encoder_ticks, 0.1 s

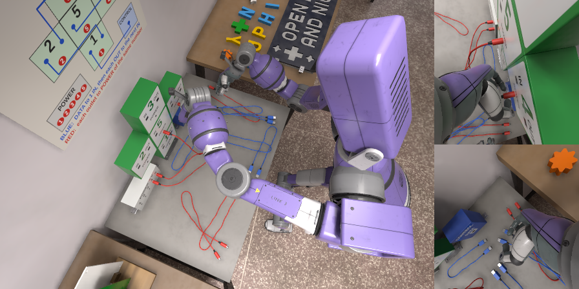R joints 36 23 20 103 40 -101 80, 489 -311 114, 25 79 -57, 30 -62 -73, 12, tips 17 28 106, 17 66 108, 7 44 74, -10 40 66. L joints 103 -9 -83 54 63 -73 164, 606 -197 192, 34 -72 -61, -9 -67 74, 12, tips 17 -27 107, 17 -66 108, 6 -43 72, -10 -40 64. Torso joints 441. Base. Camera 374 280 1094, 7 -35 -93, -98 -18 -1
2459,2307,2274,3217,2504,901,2961,12,17,28,106,17,66,108,7,44,74,-10,40,66,3223,1942,1103,2662,2765,1222,3917,12,17,-27,107,17,-66,108,6,-43,72,-10,-40,64,441,0,0,2048

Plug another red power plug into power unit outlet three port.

2459,2307,2274,3218,2504,901,2961,12,17,28,107,17,66,108,7,44,73,-10,40,66,3227,1982,1107,2740,2764,1199,3943,12,17,-28,107,17,-67,108,6,-44,74,-10,-40,66,441,0,0,2048
